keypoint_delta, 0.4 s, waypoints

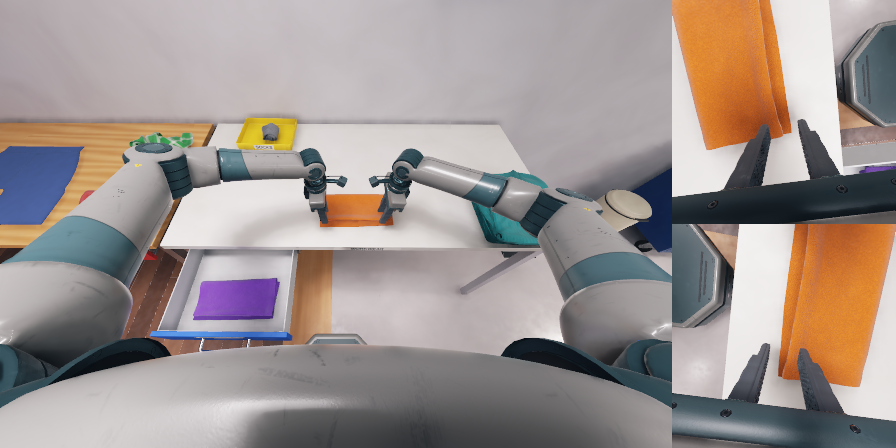R 174 697 483, -11 99 3, 0 -3 100, 40. L -43 696 482, 11 99 3, 0 3 -100, 40. Base. Head 0 57. Camera 1570, 0 84 54, 100 0 0

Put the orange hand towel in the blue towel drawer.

R519512522499501505500498505 L519511522500502506499499506 B500500500 E500500
